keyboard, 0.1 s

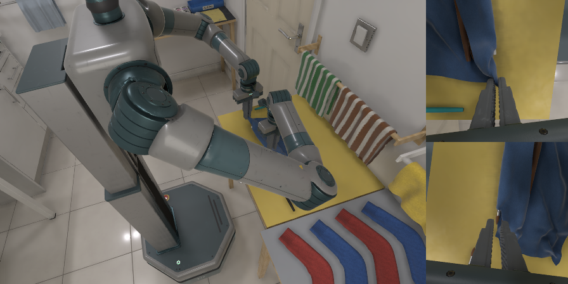R 177 820 627, 0 100 0, 91 0 41, 12. L 89 822 828, -1 100 0, -91 -1 -42, 7. Base. Camera 1641, -7 77 63, 100 9 0

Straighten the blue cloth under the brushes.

R> f6 w1 x4 L> x1
